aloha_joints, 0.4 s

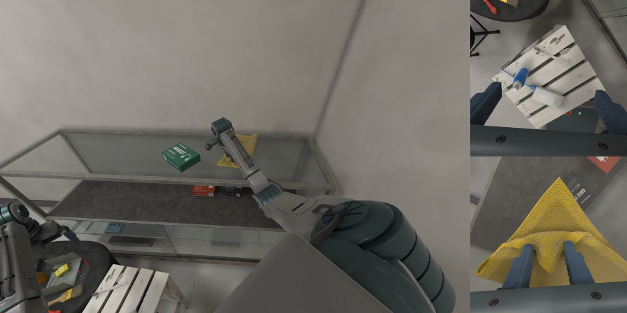R joints 37 25 80 5 -113 -95, 650 -500 1061, 4 -26 -96, 99 -11 7, 35. L joints 44 0 63 0 -107 0, 724 239 990, 0 0 -100, 0 -100 0, 110. Torso joints 894. Camera 120 -59 1617, 58 -52 -62, -67 -75 0
[0.772, 0.000, 1.099, -0.001, -1.869, 0.000, 1.00, 0.654, 0.429, 1.398, 0.096, -1.980, -1.657, 0.32, 0.894]

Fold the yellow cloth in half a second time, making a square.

[0.770, 0.000, 1.102, -0.001, -1.870, 0.000, 1.00, 0.630, 0.474, 1.559, 0.175, -1.985, -1.575, 0.32, 0.894]
